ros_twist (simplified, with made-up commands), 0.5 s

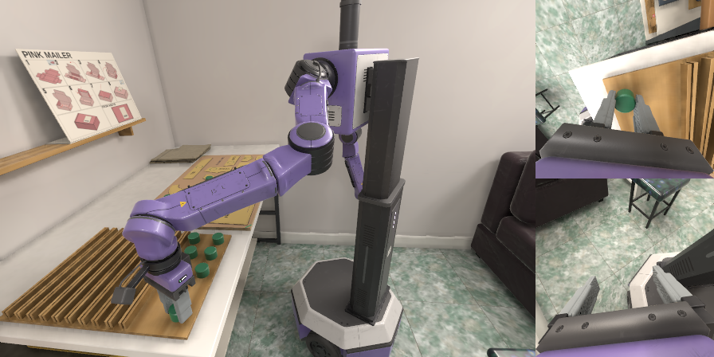R -79 -293 466, -65 14 -75, -1 98 19, 94. L 71 769 837, 0 0 -100, 100 9 0, 33. Base. Camera -329 927 1286, 58 -70 -41, -79 -62 -7

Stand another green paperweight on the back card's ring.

right_twist: {linear: {x: 0.000, y: 0.000, z: 0.000}, angular: {x: 0.00, y: 0.00, z: 0.00}}
right_gripper: {position: 0.094}
left_twist: {linear: {x: 0.099, y: -0.164, z: 0.053}, angular: {x: 0.00, y: 0.00, z: 0.00}}
left_gripper: {position: 0.000}
cmd_vel: {linear: {x: 0.000, y: 0.000}, angular: {z: 0.000}}
